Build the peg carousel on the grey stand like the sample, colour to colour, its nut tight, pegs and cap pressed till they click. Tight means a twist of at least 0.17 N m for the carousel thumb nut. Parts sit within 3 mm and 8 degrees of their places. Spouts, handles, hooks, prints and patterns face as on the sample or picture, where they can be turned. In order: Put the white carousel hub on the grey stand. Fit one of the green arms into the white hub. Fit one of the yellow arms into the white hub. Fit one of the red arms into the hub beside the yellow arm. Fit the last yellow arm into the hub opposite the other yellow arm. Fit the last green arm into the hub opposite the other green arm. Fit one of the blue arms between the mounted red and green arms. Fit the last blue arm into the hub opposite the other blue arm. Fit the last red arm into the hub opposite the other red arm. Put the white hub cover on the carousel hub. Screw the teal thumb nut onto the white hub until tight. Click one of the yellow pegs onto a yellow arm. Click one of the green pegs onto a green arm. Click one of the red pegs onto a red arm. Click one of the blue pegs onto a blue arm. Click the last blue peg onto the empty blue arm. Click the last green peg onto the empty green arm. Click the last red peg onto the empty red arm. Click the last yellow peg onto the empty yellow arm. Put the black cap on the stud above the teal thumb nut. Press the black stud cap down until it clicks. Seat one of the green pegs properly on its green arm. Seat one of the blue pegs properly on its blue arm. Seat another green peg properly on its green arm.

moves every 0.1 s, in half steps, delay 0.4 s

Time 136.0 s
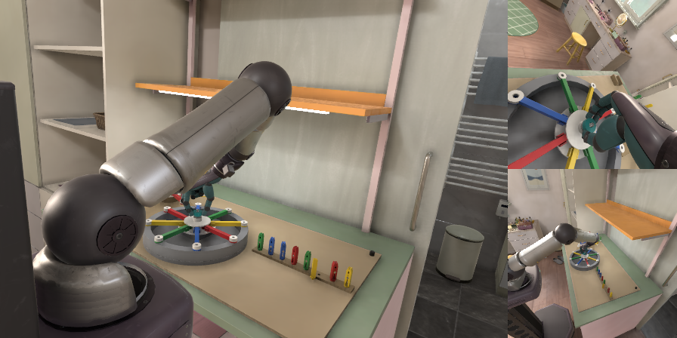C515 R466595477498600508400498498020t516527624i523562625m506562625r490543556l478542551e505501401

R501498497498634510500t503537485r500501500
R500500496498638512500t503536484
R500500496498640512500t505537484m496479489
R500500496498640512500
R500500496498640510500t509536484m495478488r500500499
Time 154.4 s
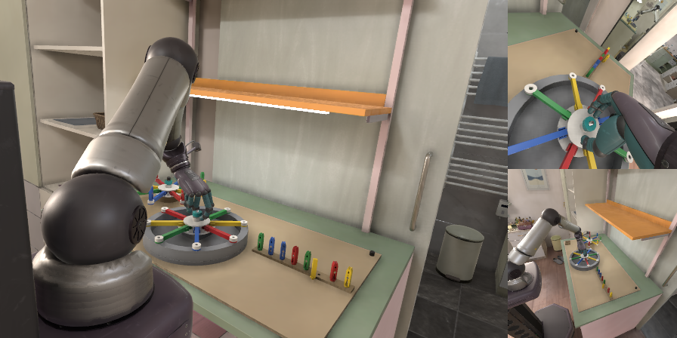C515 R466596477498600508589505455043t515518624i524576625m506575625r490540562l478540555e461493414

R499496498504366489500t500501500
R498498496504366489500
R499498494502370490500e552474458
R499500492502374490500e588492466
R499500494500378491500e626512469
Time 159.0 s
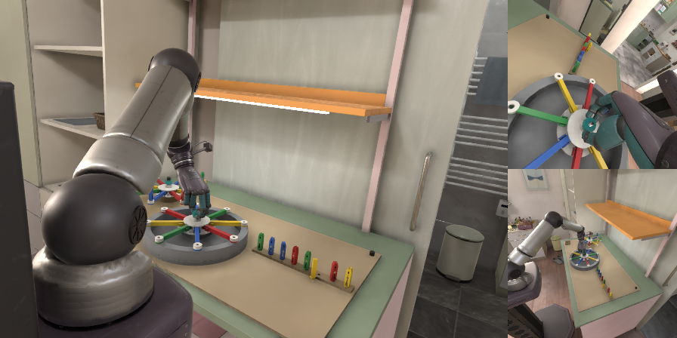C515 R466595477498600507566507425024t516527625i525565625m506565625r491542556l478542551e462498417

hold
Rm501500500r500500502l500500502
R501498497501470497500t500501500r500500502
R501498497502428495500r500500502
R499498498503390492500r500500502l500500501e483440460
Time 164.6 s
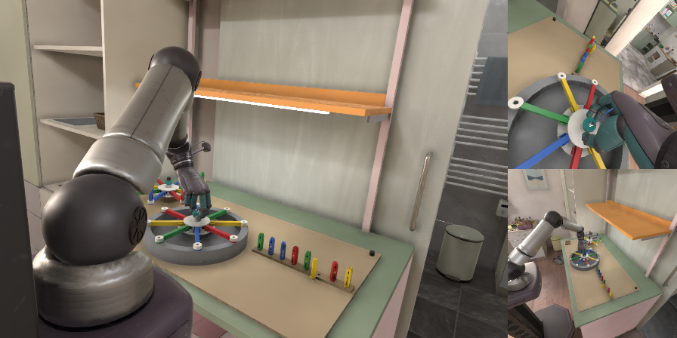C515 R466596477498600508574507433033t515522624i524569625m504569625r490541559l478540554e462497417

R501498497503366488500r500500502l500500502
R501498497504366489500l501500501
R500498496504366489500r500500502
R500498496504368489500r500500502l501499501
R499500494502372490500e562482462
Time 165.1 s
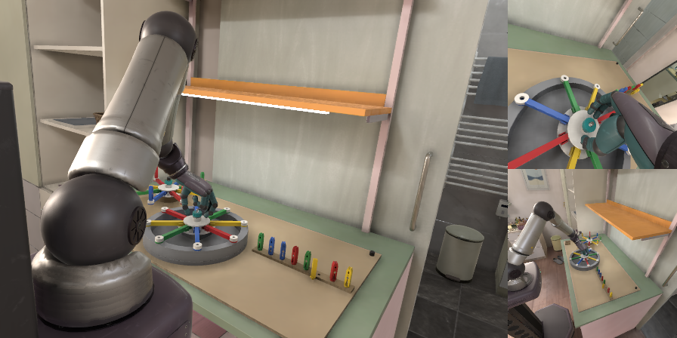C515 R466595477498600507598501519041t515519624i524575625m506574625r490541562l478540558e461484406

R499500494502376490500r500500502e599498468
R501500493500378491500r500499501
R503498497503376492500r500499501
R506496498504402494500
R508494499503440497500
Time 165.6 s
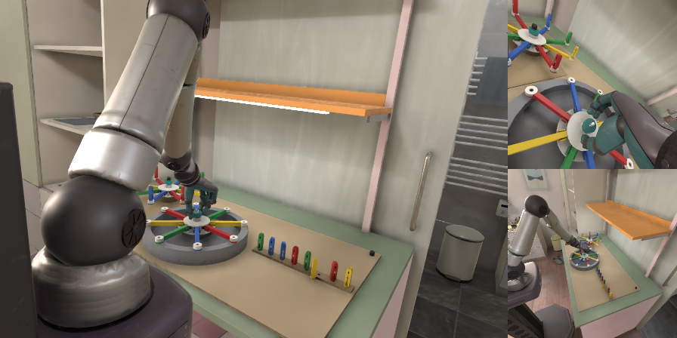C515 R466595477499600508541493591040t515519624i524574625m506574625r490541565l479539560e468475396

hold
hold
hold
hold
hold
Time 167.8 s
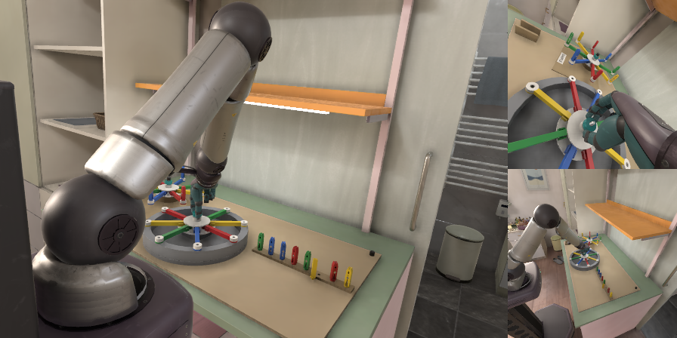C515 R466596477499600508472492596019t515529624i524563625m506564625r490540564l479539558e494481390

R499498498500604509500e358460529
R499498498500614509500t503530488i498484494m499483493r500501497l500501498
R502498499499614507500t504534486i497482494m499482492r500501498e366486528
R502498499499620507500t504536484i497481493m499481491r500501498l500501498
R503498497497626508500i497482493r500501499e451522537
R499500494496632511500t505537483r500501499l500501499
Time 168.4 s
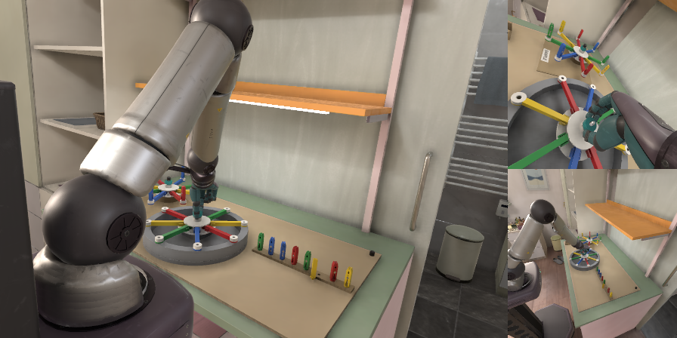C515 R466596477497600507502493600019t515529624i524563625m507564625r490540559l479539554e482477392

R499500494496634511500
R499500494496636511500
R498498494496636511500t506537483r499501499
R498500494497636512500
R496500495497634512500
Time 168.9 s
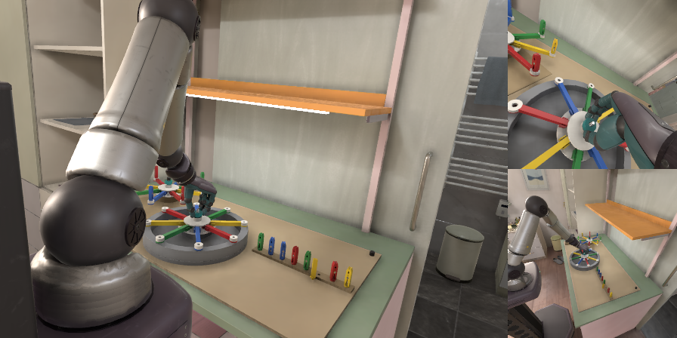C515 R467595477498600509578496563018t514529624i525561625m508563625r490541557l478541551e463477399

R498500496497634512500
R497498497497620512500t507537482m497482492r500501500l500501500
R498498496497582508500
R498498496500542504500
hold
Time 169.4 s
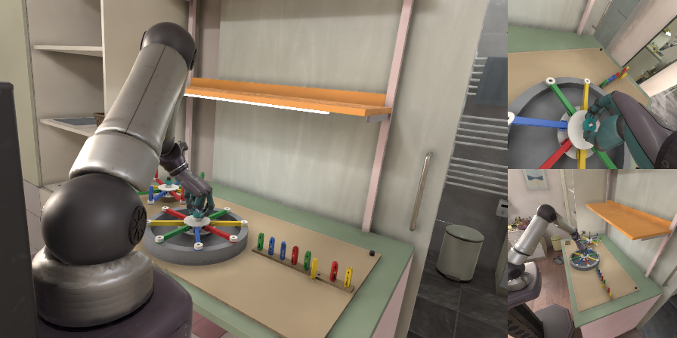C515 R467595477499600509596504471018t514529624i525561625m508563625r490542556l478541551e461489411

hold
hold
R501498497500500500500
hold
hold
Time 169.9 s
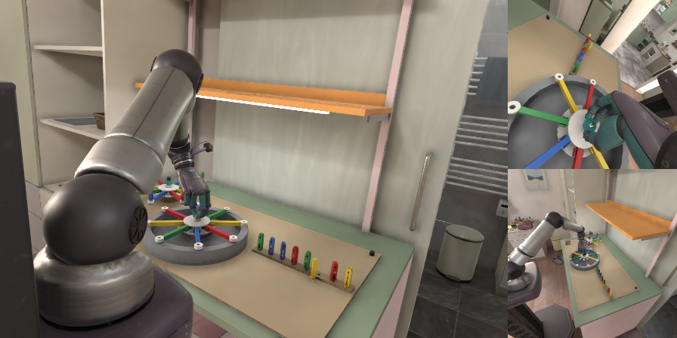C515 R467596477499600508566506425018t514529624i525561625m505562625r490543556l478542551e462498417

hold
Rt507537482m501484493
R501498497500500500500
hold
hold
hold
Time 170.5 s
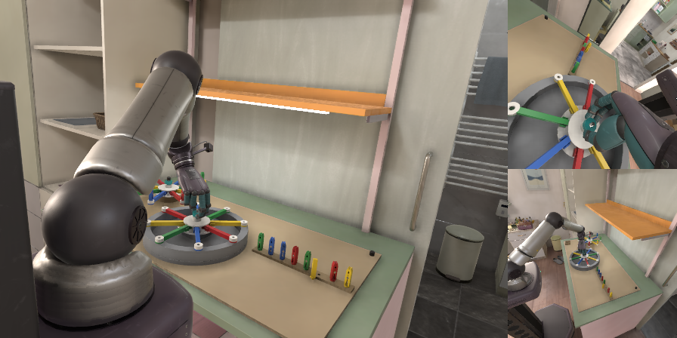C515 R467596477500600507565506424018t514529624i525561625m505562625r490543556l478542551e462499418

Rt504524491i497490496m499490496
R499498498503498503500t501504499i499498499m500498499
R498498496t500498500i500502500m500502500
R498498496503498503500t500497500i501504500m500504500
Rt500494499i500508500m500508500r500499501l500499501
Rt500490499i500513500m500513500r500500503l500500503
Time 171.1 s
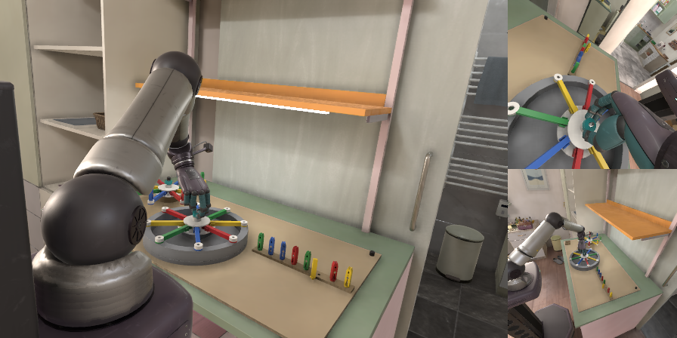C515 R467596477500600506565505424019t515528624i525561625m507562625r490543556l478542551e462499418

R501498497t500494500i499510500m499509500r500498506l500499504
Ri499505500m499504500r500499504l501498506
Rt500501501r500497504l501497504
Rr500498503l500499502
R501498497500484500500r500499503l500500502
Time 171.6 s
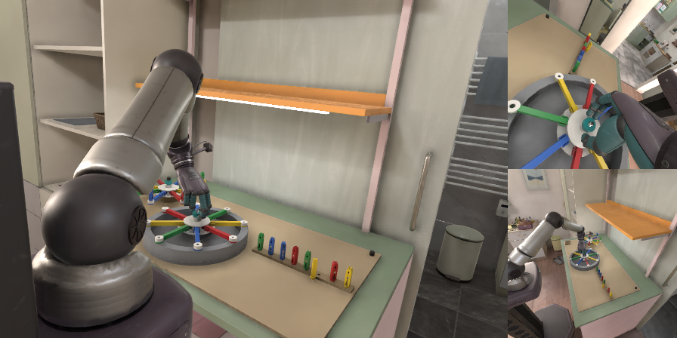C515 R466596477499600508566507425039t515519624i525572625m507573625r490542558l478542553e463498417

R501498497501444497500l501500502
R501498497501404493500r500500502
R498496496502378490500r500501502
R498496496504368489500e494430446
R501498497504366489500
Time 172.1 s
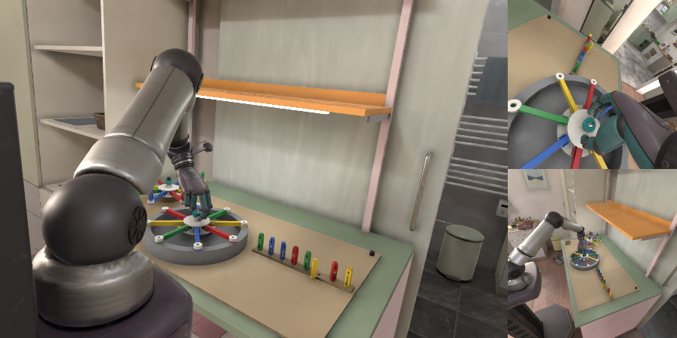C515 R466596477498600508569507428041t515519625i524574625m506575625r490540564l478539558e463498417

R501498497504366489500
R500498496503366488500
R501498497503366488500
R500498496504366489500
R500498496502368490500
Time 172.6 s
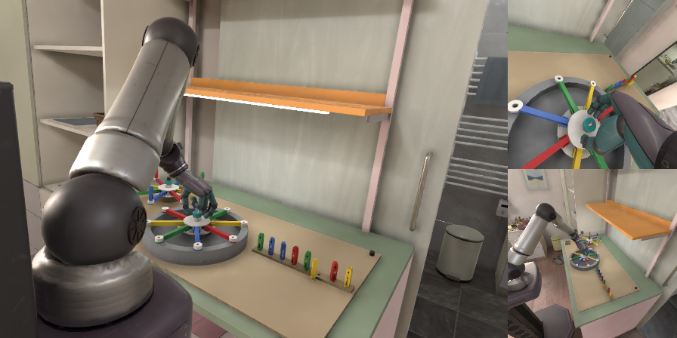C515 R466595477498600508600502506041t515519625i524574625m506575625r490540566l479539560e462486408

R499498494502372490500e570486461
R499500494502374490500
R502500495502374490500
R505498496501380493500
R507496497502416495500
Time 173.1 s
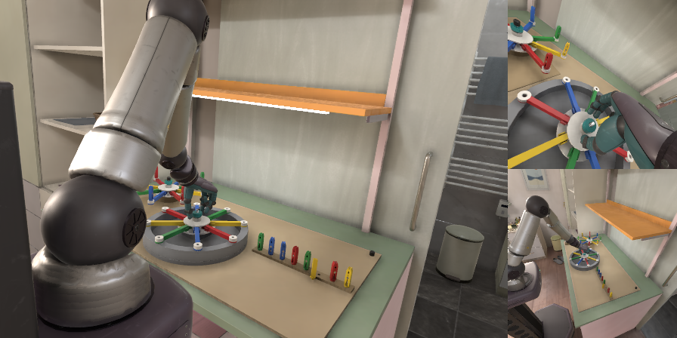C515 R466595477499600508552494585041t515519625i524574625m506575625r490540566l479539560e467476397

hold
R504496500503486501500
hold
hold
Rt500502500
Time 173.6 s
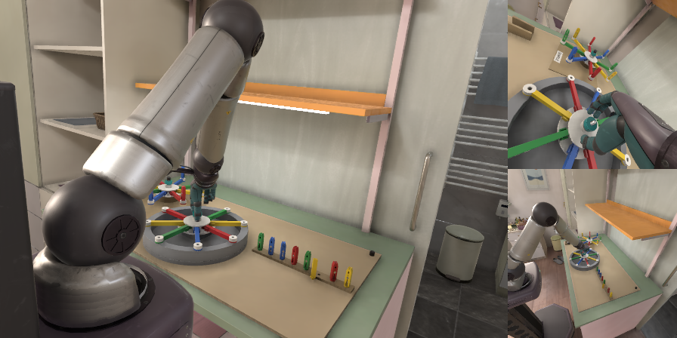C515 R466596476499600507475493597041t515519625i524574625m506575625r490540566l479539560e490479391

R500498500t500506500i499496501m500496501
hold
R500498500t500505500i500495500m500495500
R500498500500506500500t500505500i500494500m500494500
R500500500499542503500t500505500i500494500m500494500
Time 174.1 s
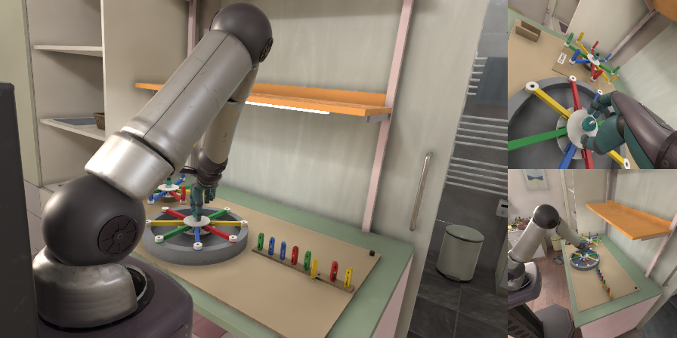C515 R466595477498600508472492596040t515520625i524574625m506575625r490540566l479539560e494481390

R499500498499582507500t500505500i500495500m500495500e392464523
R499498498500610509500t500500499i500494500m500494500e351460529
R501496497500618509500t501500500i500498500m500494500e348470531
R502496499499620507500t503510498i499496499m500496499r500500499e371488530
R503496497497622508500t504526492i498490496m500491495r500500497l500500498
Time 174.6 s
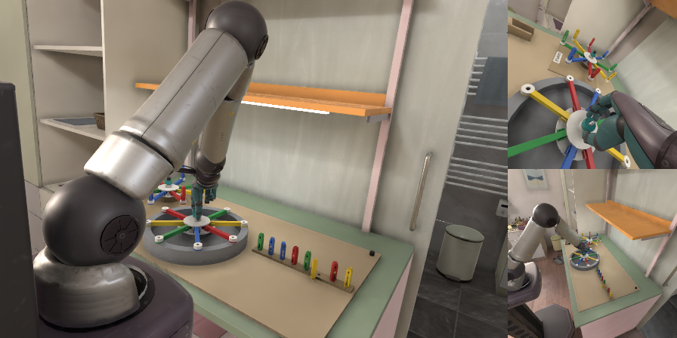C515 R466596477498600507483492598024t515527625i524566626m506566626r490540566l479539560e492480390

R502498495495628509500t506539484i498484494m499486492
R501498493496632511500t508540482i498484493m499484491r500500497l501500497
R499500494496634511500i497483494m499483492r500500497
R499500494496636511500i496484494r500500497l501501497
R499500494496636511500t513538483r500500497
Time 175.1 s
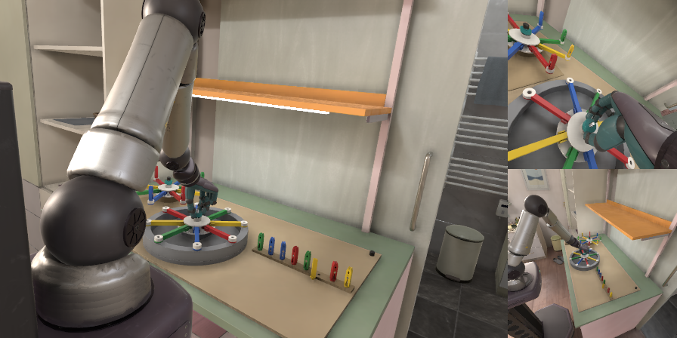C515 R466595478498600509562494578020t512527624i523562625m507563625r490540565l479539559e466475396

R499500494496636511500t515538483m498481491r500500497l500500498
R499500492496620511500t517538483l500500498
R498498494495592509500t519537483i497484493r500501497l500500498e498552540
R498498494497566508500
R498498494498552505500t521537483l500501498
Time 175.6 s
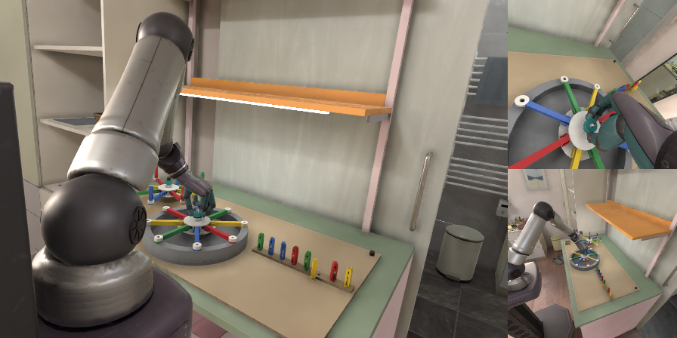C515 R467595478498600509600502495017t505530623i524560625m507564625r490540561l479540555e460484407

R500498496502490499500
Rt522537483r500501499
Rt523538482l500501499
R500498496500490500500
R501498497t521538482i495482493r499501499
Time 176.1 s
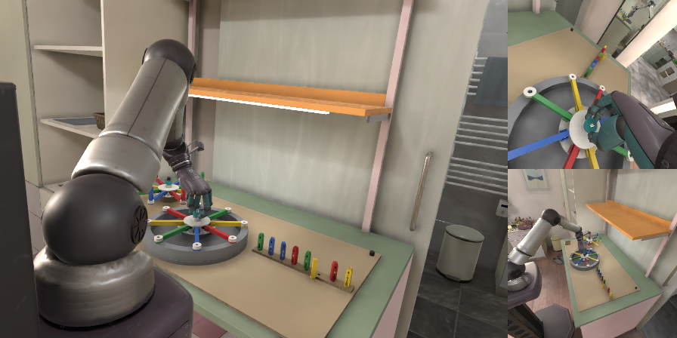C515 R467596478499600508580506440016t504531623i525559624m505564625r490541557l479541552e459494415

Rt515526491i497488496m500487495
Rt503506499i499497499m500497499r500500501
Rt498499500i501501500m500501500r501499501
Rt499497500i500504500m500503500
Rt501493500i500507500m500506500l500499501
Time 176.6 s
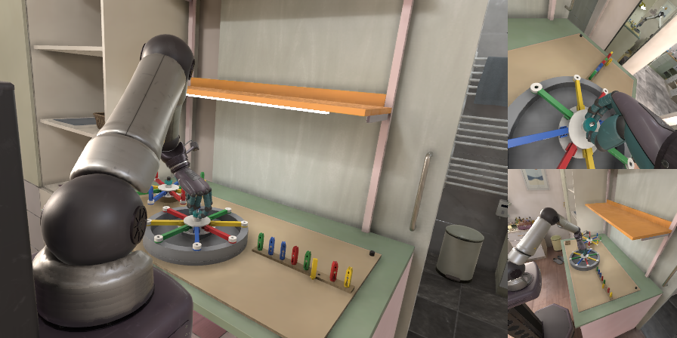C515 R467595477499600508588505453017t509530624i525561625m505564625r490542556l478542551e459492414

Rt505485500i501516500m500515500r499500503l500500503
Rt506489500i498516500m501511500r499499504l500499503
Rt505494500i498509500m501506500l501498506
Rt503500500i498501500m501500500r500499505l500499504
Rr500500505l500500503
Rt501501500r500500504l500500502
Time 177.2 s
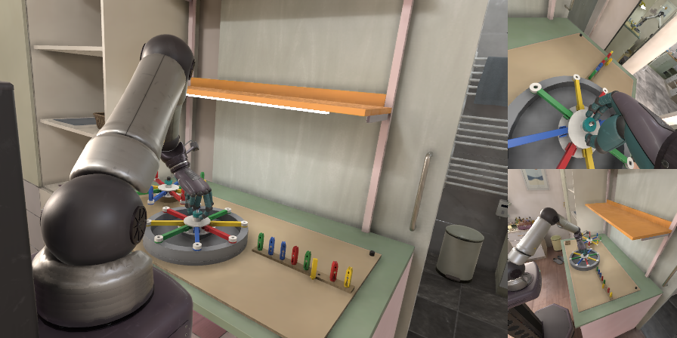C515 R466596477499600508588505452033t509522624i526569625m505571626r491541558l478541552e459492414

R500496496
R499488494
R499472494l501500501
R499458494
R500458496
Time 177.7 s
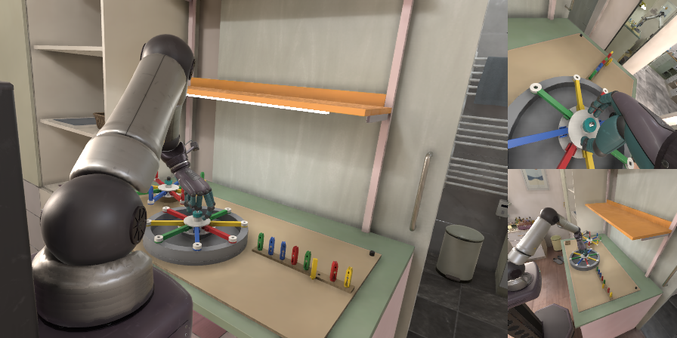C515 R467595477499600508588505453046t514517624i524577625m506577626r490540565l478540558e459492414

R501466497l500499501
R501480497
hold
hold
hold
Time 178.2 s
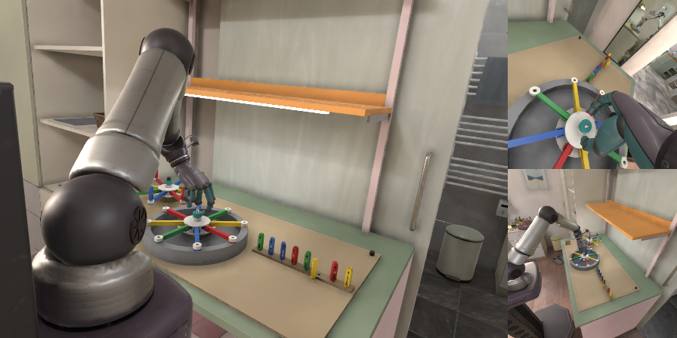C515 R466590477499600508588505453045t514517624i524577625m506577626r490540566l479540559e459489411

hold
Rt500498501i499503501m500498499
Rt500491502i497511502m499485492
Rt500481501i495520501m498474477
Rt501476498i495524498m499470459
Rt501480497i494518497m501481458
Rm501492476
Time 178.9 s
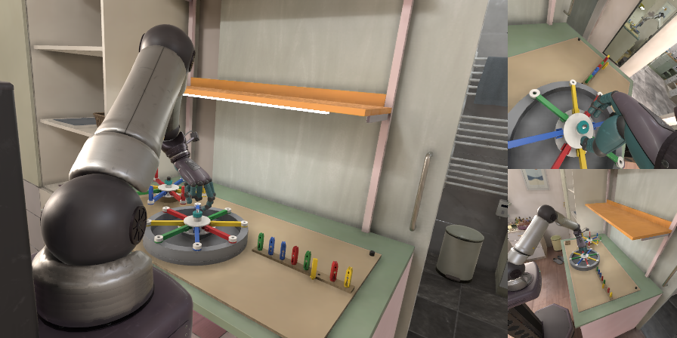C515 R466588477499600508588505453047t514516625i523579626m506576625r490540566l478539560e459488411

Rm501499490
Rm500500496
Rm500500497
R501496497t500512501i500493501
R508490492t500517501i500488501
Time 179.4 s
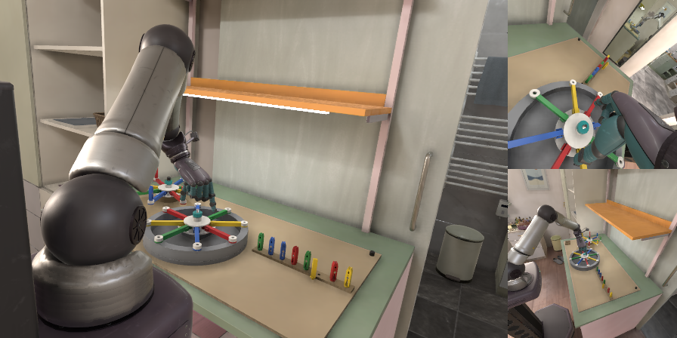C515 R466588477499600508588505453070t515489623i516604624m506543578r490540566l478539560e459488411

R520484487500498500500t500516501i500488500
R549484472497494499500t500513500
R581490456497488499500t500514500i500492499
R613496440497484497500t500514500i500487500
R632498428497482497500t500512500i500487500
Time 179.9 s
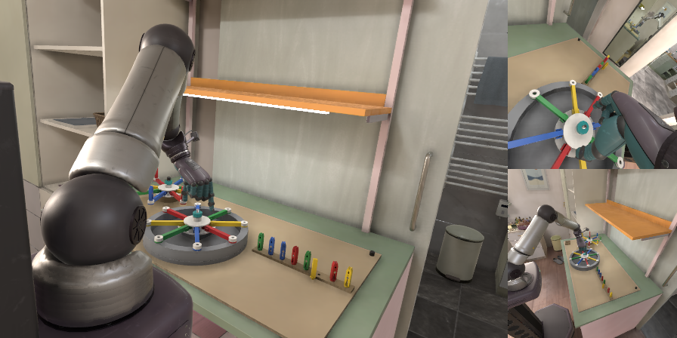C515 R467587477499600508588505453053t515501624i515594627m506543574r490540566l478539560e460488410

R642498421494480496500t500509500i500488500e545456443
R648498419494480496500t499500500i500495500e543460444
R648498419494480496500t500507499i500490499m500500498r500500499l500501499e542466445
R649498420494480496500t500502500i499496500m501500500r500500501l501500500e542472447
R648498419496480495500i499496500
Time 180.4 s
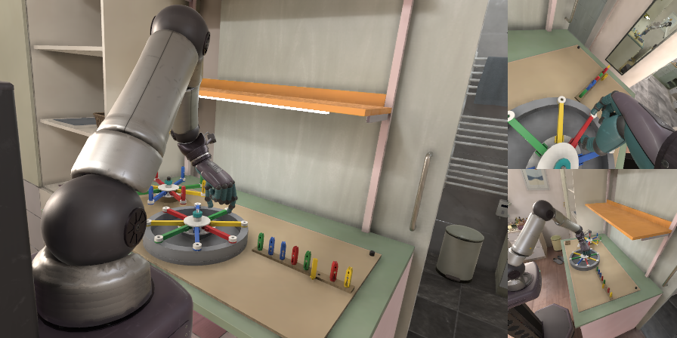C515 R486586467500600506592503461026t515520624i515578625m506543574r490540566l478539560e467481403

R649502420496478495500t500504499i500495499m500500501r500500501
R648512419496478495500t502520495i503480495m500500498r500500497l500500498
R644528420496480495500t500507499i501493499m499500500r500500499l500500499
R632548428496482495500t501516496i502485496m500500498r500500497l500500498
R610560437497484497500t499489503i498512503m500500501r500500502l500500501
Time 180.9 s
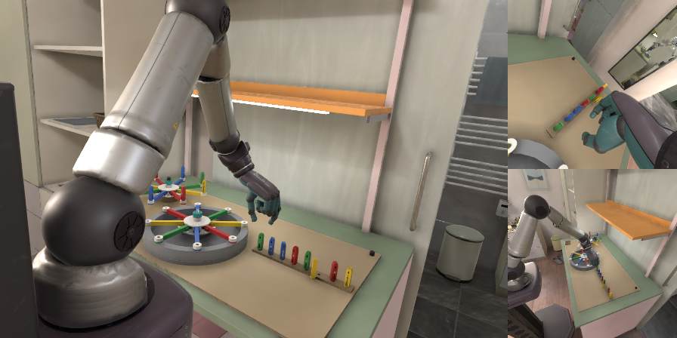C515 R517586450502600502597499475017t515524624i515570625m507543574r490540566l479539560e476474391

R577552456
R545536472499494498500r500500502
R520518487
Rt500498500
hold
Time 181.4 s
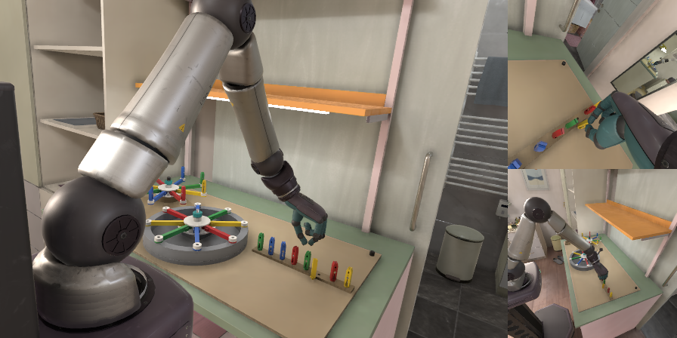C515 R545594436504600499599496489001t516535623i516559624m506543573r490540565l479539559e486475386

hold
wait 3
R498512494t500505500i500495500
R496528491502502499500e497514523
R496536491i500495500
R498534494t500504500i501495500
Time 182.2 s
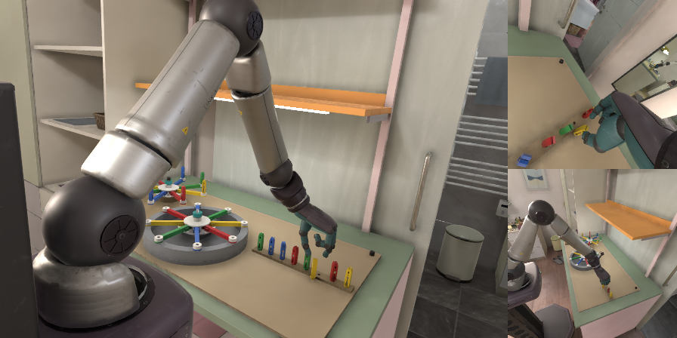C515 R549598433505600499599495490015t515526624i515568625m507543574r490540566l479539559e490477388

R498524496t500503500i501495500
R501516497t500503500i501495500
Rt500504500i500495500
Rt500504500i500495500
Rt500499500
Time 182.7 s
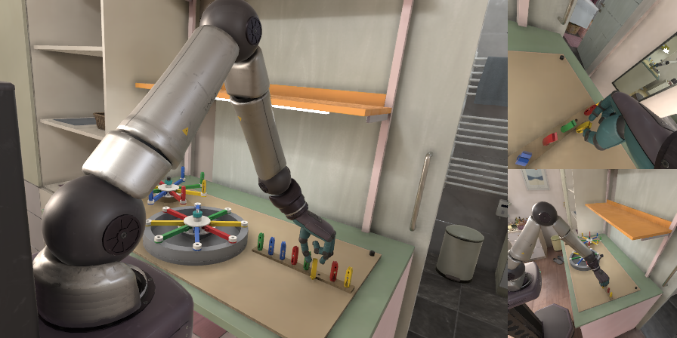C515 R548602432505600499599495489007t515531624i515563625m507543574r490540566l479539559e489479391

Rt500505498i501494497r500500499
Rt501512496i502488495m500500497r500500497l501500498
Rt502519493i503485493
Rt502517494m500500497r500500497l501501497
R499498498m500500497r500500497l501500497
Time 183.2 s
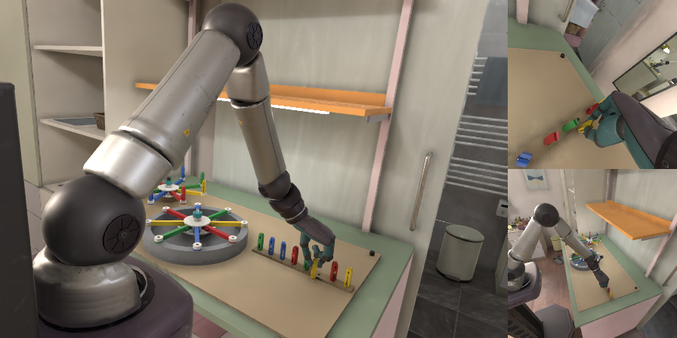C515 R548604432505600500599495489002t515534625i516557626m507543574r490540566l479539559e490481393

R499490498m500500497r500500497
R496476500m500500497r500500497l500500498
R484446503500494500500
R465420509500486500500m500500497r500501497l500500498
R431410521500470500500
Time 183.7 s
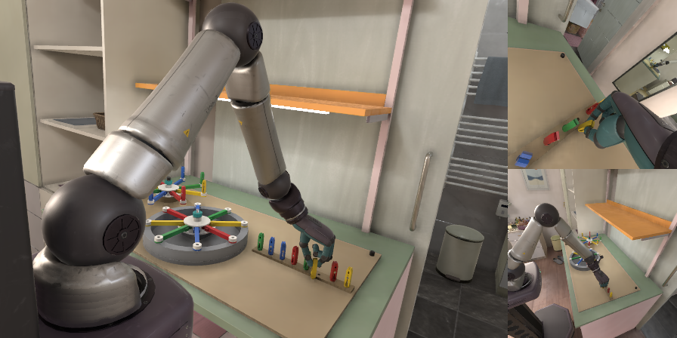C515 R548605432505600500599495489000t515535624i517556625m507543570r490540562l479539556e490481393

R398418531500454500500m500500497r500501497l500501498
R369446544500440500500
R353472548500432500500
R345492550501430502500m500501498r499501499l500501499
R343498550499430503500
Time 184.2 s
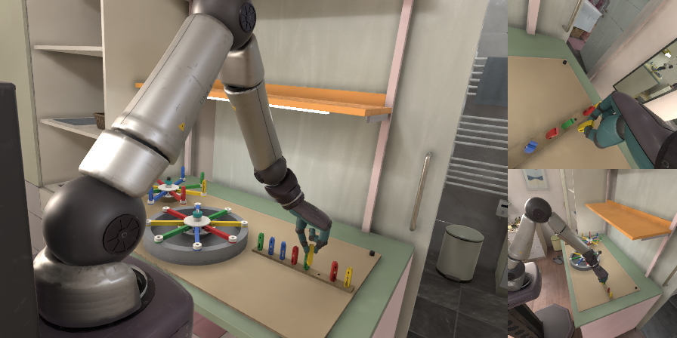C515 R544594434505600500600495496000t515535624i517556625m507543566r490541558l479539553e485474386

R343498550499430503500
R343500550499428503500r500502499l500501499
R343500551501428502500
R343500551501428502500
R343498551501428502500
